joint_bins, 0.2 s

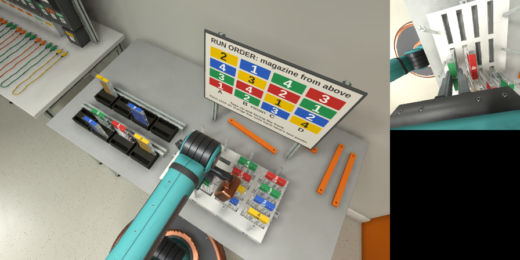R joints -4 -32 123 0 88 90, 335 21 155, 0 0 -100, 100 7 0, 13. Base. Camera 154 -116 905, 37 31 -88, 59 -81 -3

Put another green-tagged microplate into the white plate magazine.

128 128 134 128 123 128 1 128 128 128
